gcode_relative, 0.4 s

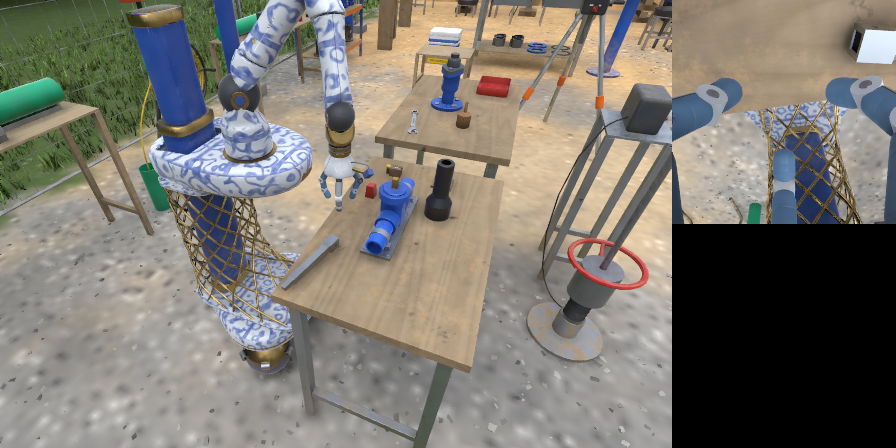R 353 -1 811, -2 0 -100, -64 -77 1, 64, tips 0 -40 147, 35 20 146, -35 20 147. Base. Camera 711 -794 1433, -33 70 -64, 91 41 -2

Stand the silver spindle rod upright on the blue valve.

G91 G1 X-4.2 Y-47.7 Z-9.4 A0.0 B-0.3 C-16.2 S64.3
